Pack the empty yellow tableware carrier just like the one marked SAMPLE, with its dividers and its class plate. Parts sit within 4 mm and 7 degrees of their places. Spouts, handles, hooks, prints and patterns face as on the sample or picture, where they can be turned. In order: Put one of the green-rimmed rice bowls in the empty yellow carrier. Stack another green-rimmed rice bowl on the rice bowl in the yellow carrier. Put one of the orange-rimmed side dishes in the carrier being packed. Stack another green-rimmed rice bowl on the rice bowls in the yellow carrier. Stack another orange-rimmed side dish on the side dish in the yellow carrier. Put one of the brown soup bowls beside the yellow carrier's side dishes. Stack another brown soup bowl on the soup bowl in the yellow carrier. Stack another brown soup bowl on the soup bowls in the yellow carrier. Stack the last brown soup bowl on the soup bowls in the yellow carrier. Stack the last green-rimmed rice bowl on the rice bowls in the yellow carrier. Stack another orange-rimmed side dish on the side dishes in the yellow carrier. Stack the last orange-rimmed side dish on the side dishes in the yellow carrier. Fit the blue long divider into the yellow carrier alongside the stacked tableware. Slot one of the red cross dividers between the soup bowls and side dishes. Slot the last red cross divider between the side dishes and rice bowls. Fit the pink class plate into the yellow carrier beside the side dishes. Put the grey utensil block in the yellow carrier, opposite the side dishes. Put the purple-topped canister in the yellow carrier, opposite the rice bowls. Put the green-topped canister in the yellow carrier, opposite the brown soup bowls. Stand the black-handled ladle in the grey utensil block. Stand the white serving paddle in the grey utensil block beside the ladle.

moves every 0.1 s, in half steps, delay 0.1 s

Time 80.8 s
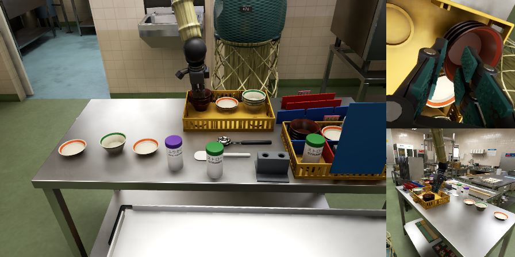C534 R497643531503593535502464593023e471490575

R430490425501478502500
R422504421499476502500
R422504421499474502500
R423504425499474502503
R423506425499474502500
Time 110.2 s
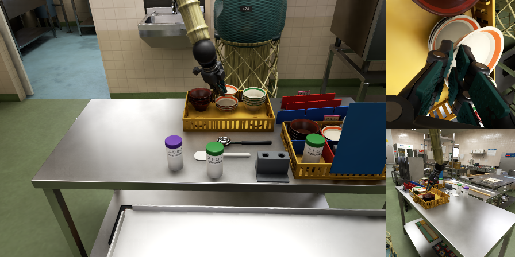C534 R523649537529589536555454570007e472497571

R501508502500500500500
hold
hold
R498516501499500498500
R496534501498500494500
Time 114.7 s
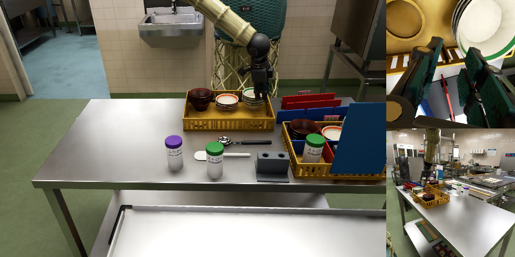C534 R565646527520595523534471590030e462530562

Re466564504
R502502501e466564506
Re469566507
Re471568509
R501500502e474568510
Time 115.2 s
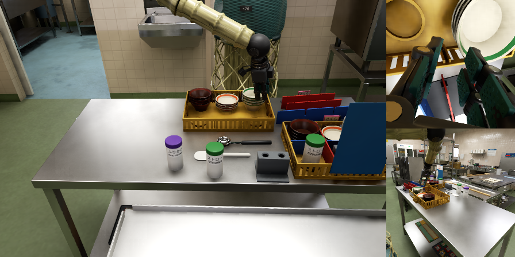C534 R565646527520595523534471590030e453548564

R513500500500498500500e488562503
R550498493494490502500e535532479
R592496485489484505500e580502460
R612494483487482506500e601494453
R612494483487482506500e603490459
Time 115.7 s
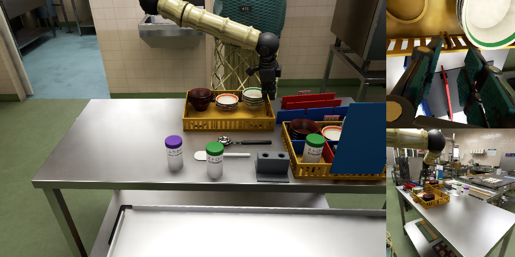C534 R575645525517596520528476593030e460556560

R604494484487482504500e606486464
R604492484487482504500
R608492483489482505500e611490473
R609492482490482507500e613496481
R608496483487484506500e612498485
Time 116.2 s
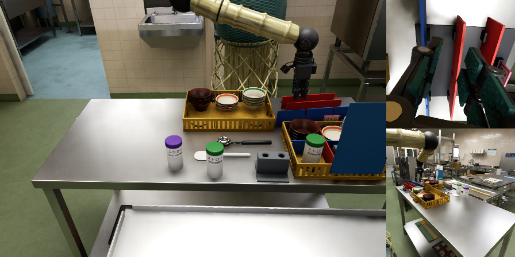C534 R605643520509599512513487598030e490553551

R604498484487482506500e614500491
R603494482487482506500
R598504486489484505500
R574514489491488505500e576530503
R542526494495492504500
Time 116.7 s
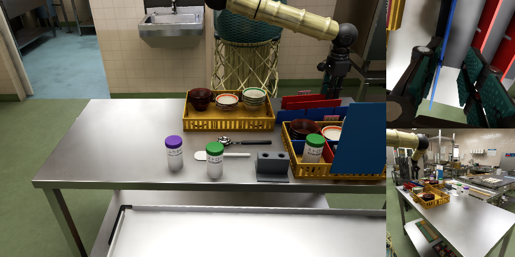C534 R634643516502600503497497600030e523552549

R513520496
R501506498
hold
hold
hold
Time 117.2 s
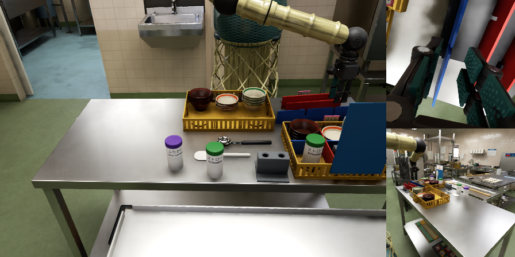C534 R640646515500600501493499600030e529557550

hold
R498500499
hold
hold
R498504501
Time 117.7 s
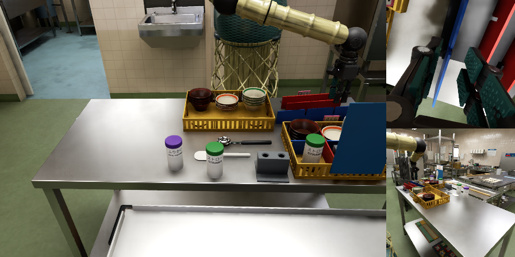C534 R640647515500600501493499600030e529557550

R501522502
R501540502
R502546501e507530502
R501540502e501532502
R500532500
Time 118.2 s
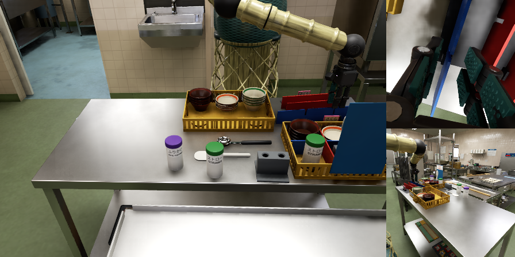C534 R640655515500600501493499600030e530563550

R500524500
R500510500
hold
hold
R500500500499500498469
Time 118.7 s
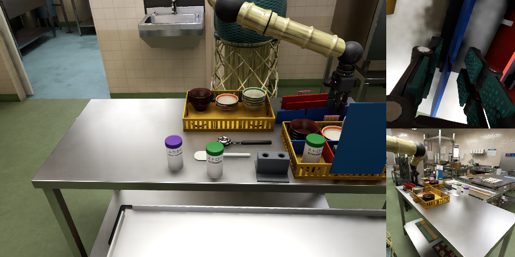C534 R640659515500600501493499600030e531565550

hold
hold
hold
hold
hold
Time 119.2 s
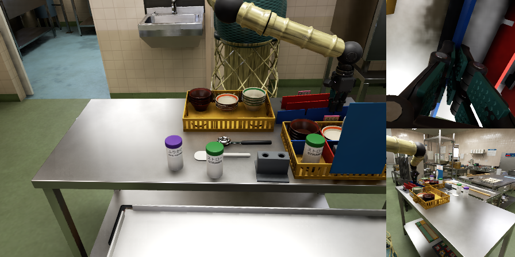C534 R640659515501600501493500600003e530565550

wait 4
R501498502
hold
hold
hold
R500468500
R500434500e491462498
R501408502e489454497
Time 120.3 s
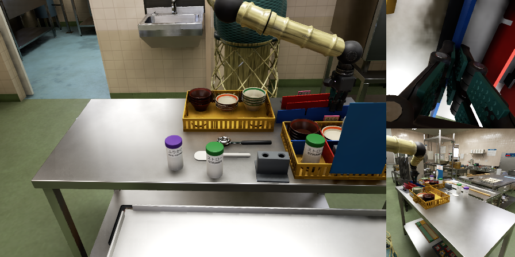C534 R640654515501600500493500600003e529560550

R497402503
R478402502e466444498
R457408504502502499500e449444498
R429444513e425458499
R405474518502504499500e400478500
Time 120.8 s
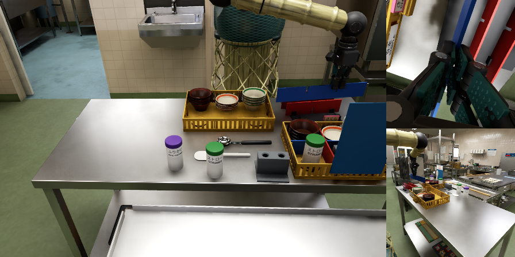C534 R635631516501600500494500600003e522548549

R392490515e393482505
R391502518502504499500e392490509
R393502519500504500500e396490514
R392500517500504500500e399484519
R391502518502504499500e397492524
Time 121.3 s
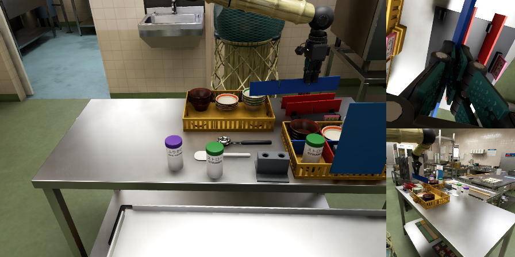C534 R607628520503600500497500600003e493542551

R392500517502506499500e398494528
R392502517e401496532
R393502519502504501500e403494537
R393500519502504499500e400492544
R392500517500504500500e404496547
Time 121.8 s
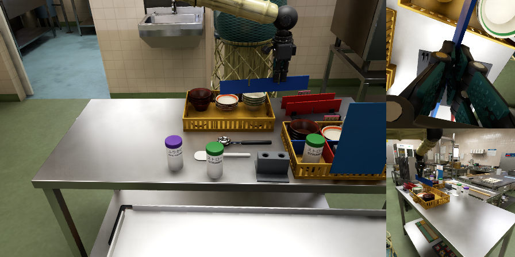C534 R578628525504600500501500600003e464540560

R392498517500504500500e408498550
R397504518502504499500e413498553
R408520515502504499500e425504549
R426538511501504502500e442518538
R460548506e472524517
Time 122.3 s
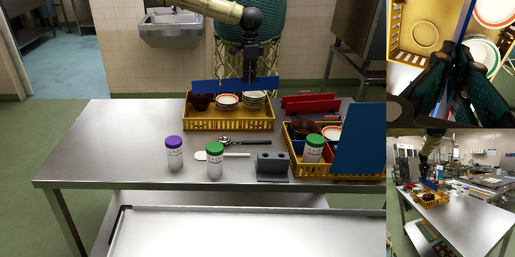C534 R547631530505600500506500600003e436542576

R488550501e498528499
R502532501e505518494
R504510501500500500500e503504497
hold
hold
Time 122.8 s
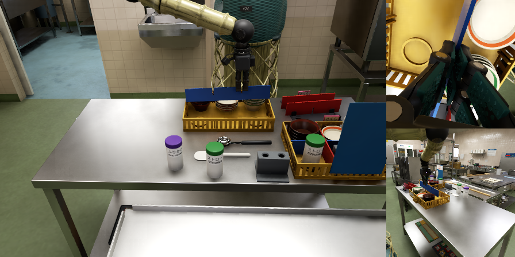C534 R544639530504600500506500600003e436546575

R500504500
R501510498
R502512499
R500514500
R498512501
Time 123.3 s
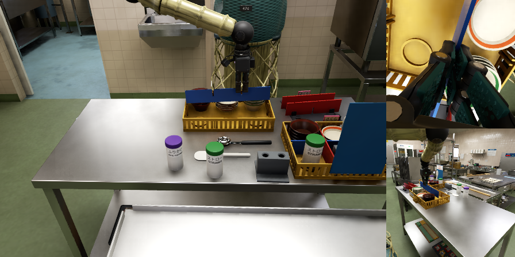C534 R544641530505600500506500600003e436546575

R496510501
R498516501
R498528501e503520497
R500534500499500502500e507520494
R500538500499500504500e512520490
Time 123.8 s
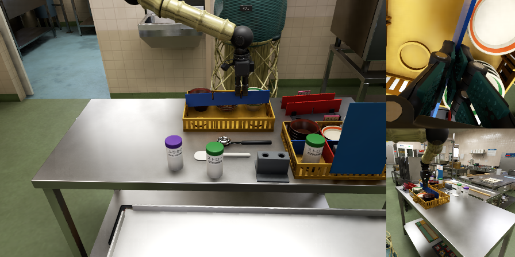C534 R544646530505600500506500600003e436549575

R500542500500500506500e519518486
R501548502e518522484
R502538499501500502500
R502524499
R500510500
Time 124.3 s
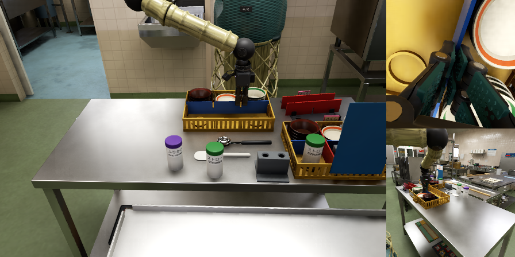C534 R544658530501600500506500600003e441555571

R501504502
hold
hold
R500500500500500500510
R500500500500500500505
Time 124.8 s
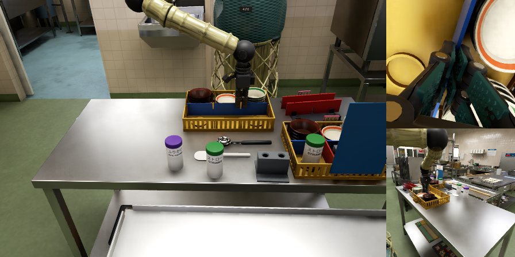C534 R544659530501600500506500600003e441555571

hold
hold
hold
hold
hold
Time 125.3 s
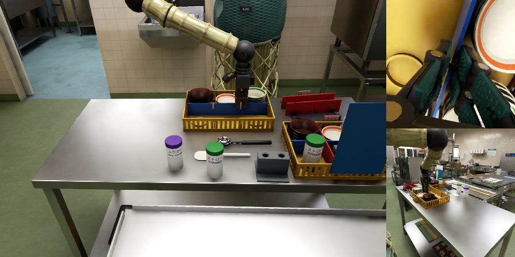C534 R544659530501600500506500600011e441555571

R500476500e495490504
R500452500e490478507
R500438500e493466506
R507434502500500500506e495464506
R535444498500498500500e521472487
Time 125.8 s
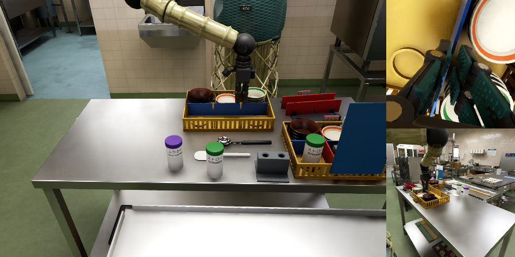C534 R544651530501600500506500600011e439551572

R566464499501496502511e547482469
R591482498502496501500e569492457
R598496500502496499504e580508453
R599500498500496500500e582508455
R598504500498496501500e586510458
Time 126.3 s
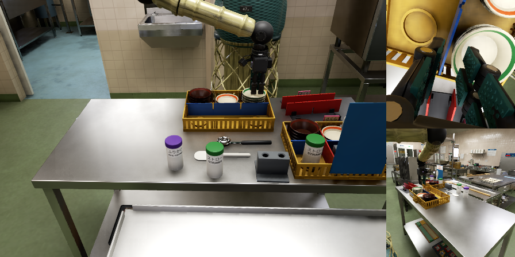C534 R562641530500600501503499600028e453547564

R600502500498496499500e587506464
R599500498499496498500e586506468
R598498500500496500500e585510471
R598498498500496500500e590508473
R600502500499496498500e589512476
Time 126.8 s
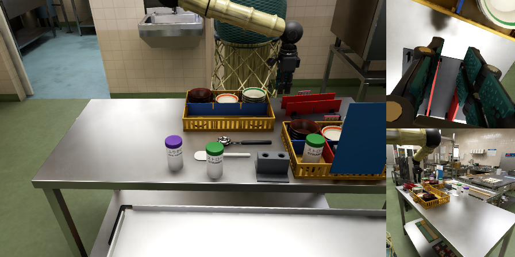C534 R593642530500600501499499600028e483549553

R600502500498494499500e589516482
R598500498e589510484
R596504501500496500500e588516488
R598502498500496500500e589512492
R592514502500496500500e587518497
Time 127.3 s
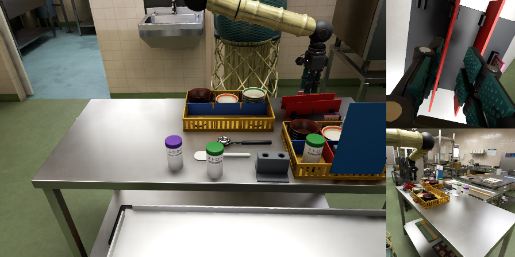C534 R617642530500600501495499600028e503552549

R565520500498496499500e562518498
R535528500
R512516499
R502508501
hold
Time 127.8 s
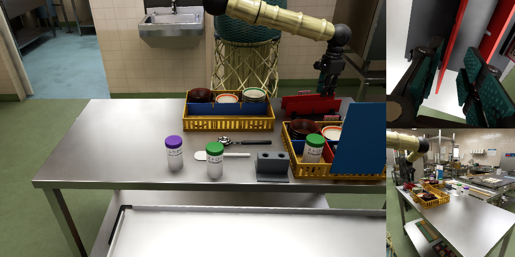C534 R633647530500600500492500600028e518557549

hold
R500522500
R500542500e504526501
R500546500e502532501
R500540500
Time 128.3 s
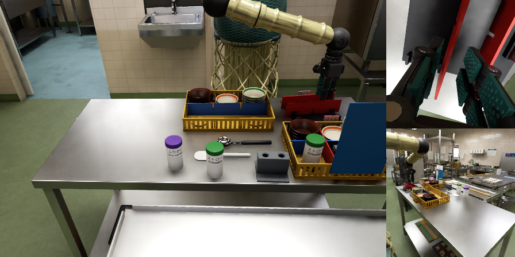C534 R633652530500600500492500600028e519559549

R500532500
R500524500
R500512500
hold
hold
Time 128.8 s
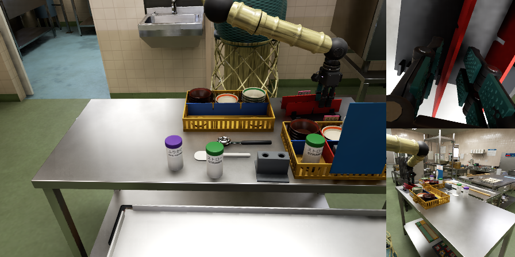C534 R633660530500600500493500600028e520564549

R500498500500500500472
hold
hold
hold
hold
hold
